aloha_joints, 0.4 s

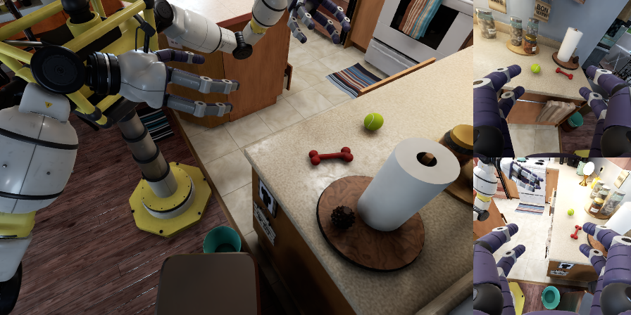R joints 82 42 -44 130 83 -69 111, 584 -37 1246, 44 77 -46, 89 -45 11, 152, tips 29 -92 234, 29 85 234, -29 85 234, -29 -85 234. L joints 31 45 17 114 -95 80 -86, 736 490 1163, 72 -62 -30, -55 -78 30, 154, tips 29 93 235, 29 -86 235, -29 -86 235, -29 86 235. Torso joints 538. Camera 946 -483 1667, -34 49 -80, 87 49 -6
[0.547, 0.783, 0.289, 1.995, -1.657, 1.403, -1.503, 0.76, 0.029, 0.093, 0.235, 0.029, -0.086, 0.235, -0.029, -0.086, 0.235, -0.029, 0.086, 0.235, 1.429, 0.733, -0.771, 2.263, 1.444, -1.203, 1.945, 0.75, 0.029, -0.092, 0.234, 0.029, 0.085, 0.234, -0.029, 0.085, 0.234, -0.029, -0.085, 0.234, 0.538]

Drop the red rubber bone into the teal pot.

[0.699, 0.793, 0.058, 1.906, -1.783, 1.417, -1.547, 0.61, 0.029, 0.078, 0.235, 0.029, -0.067, 0.235, -0.029, -0.067, 0.235, -0.029, 0.067, 0.235, 1.439, 0.624, -0.892, 2.106, 1.346, -1.243, 1.953, 0.59, 0.029, -0.077, 0.234, 0.029, 0.065, 0.234, -0.029, 0.065, 0.234, -0.029, -0.065, 0.234, 0.537]
